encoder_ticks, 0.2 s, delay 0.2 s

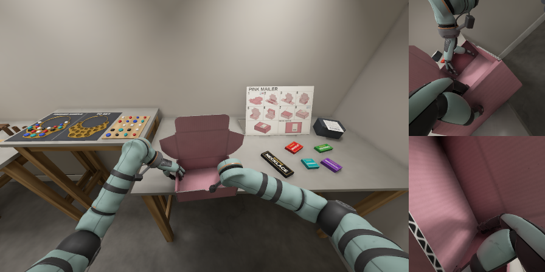R joints 55 34 -52 107 55 -114 86, 527 -114 26, 6 -30 -95, 98 18 0, 81, tips 16 -9 103, 18 89 104, 5 92 105. L joints 42 21 -9 93 100 -117 -8, 509 117 43, 0 -2 -100, -13 99 -2, 4, tips 14 -46 100, 17 -62 105, 4 -63 105. Torso joints 210. Base. Camera 170 -1 544, 78 -2 -62, -2 -100 0
2669,2439,1457,3262,2671,750,3024,81,16,-9,103,18,89,104,5,92,105,2531,2289,1941,3103,3190,713,1953,4,14,-46,100,17,-62,105,4,-63,105,210,0,0,2048

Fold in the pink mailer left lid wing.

2674,2441,1473,3246,2679,857,2957,80,7,-5,103,19,89,104,-3,85,106,2528,2290,1940,3100,3179,713,1950,0,16,-62,90,17,-45,101,4,-54,103,209,0,0,2048
